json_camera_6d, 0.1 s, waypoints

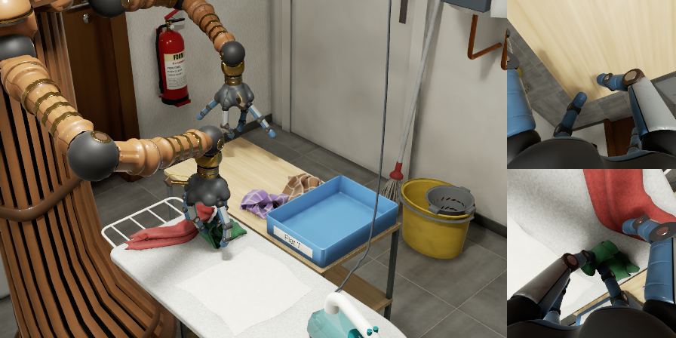R -135 168 2010, -6 87 49, 75 -28 59, 4, tips 0 -3 179, 80 0 179, 2 20 176, -80 0 179. L -62 -135 2442, 2 85 52, -50 46 -74, 34, tips 0 27 179, 146 0 157, 0 -27 179, -146 0 158. Base. Camera 2124, -2 -86 -52
{"right": {"position": [-0.135, 0.168, 2.010], "rotation": [-0.655, -0.405, 0.638, 0.753, -0.283, 0.593], "gripper": 0.004, "thumb": [0.000, -0.003, 0.179], "index": [0.080, 0.000, 0.179], "middle": [0.002, 0.020, 0.176], "ring": [-0.080, 0.000, 0.179]}, "left": {"position": [-0.062, -0.135, 2.442], "rotation": [0.868, 0.242, -0.434, -0.496, 0.460, -0.737], "gripper": 0.034, "thumb": [0.000, 0.027, 0.179], "index": [0.146, 0.000, 0.157], "middle": [0.000, -0.027, 0.179], "ring": [-0.146, 0.000, 0.158]}, "base": [0.000, 0.000, 0.000]}

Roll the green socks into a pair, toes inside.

{"right": {"position": [-0.135, 0.169, 2.012], "rotation": [-0.655, -0.409, 0.636, 0.752, -0.263, 0.605], "gripper": 0.000, "thumb": [0.000, 0.020, 0.162], "index": [0.080, 0.000, 0.179], "middle": [0.000, -0.009, 0.157], "ring": [-0.079, 0.000, 0.179]}, "left": {"position": [-0.062, -0.135, 2.442], "rotation": [0.871, 0.237, -0.431, -0.491, 0.470, -0.733], "gripper": 0.034, "thumb": [0.000, 0.027, 0.179], "index": [0.146, 0.000, 0.157], "middle": [0.000, -0.027, 0.179], "ring": [-0.146, 0.000, 0.157]}, "base": [0.000, 0.000, -0.001]}
